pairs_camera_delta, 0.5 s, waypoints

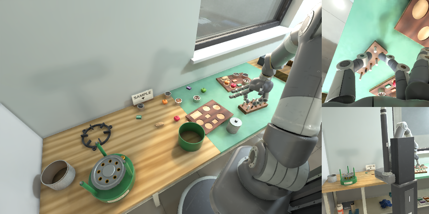R 577 -36 925, 3 70 72, -86 -35 38, 17, tips 0 -22 176, 30 122 159, 0 19 178, -30 122 159. Camera 767, -4 -69 -72

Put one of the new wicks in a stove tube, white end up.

position x=+2 y=+23 z=+22 rotation rx=+0.3 ry=+0.0 rz=-0.1 grip=+1 thumb thumb_x=+0 thumb_y=+0 thumb_z=+0 index index_x=+0 index_y=+4 index_z=-4 middle middle_x=+0 middle_y=+1 middle_z=+0 ring ring_x=+0 ring_y=+4 ring_z=-4
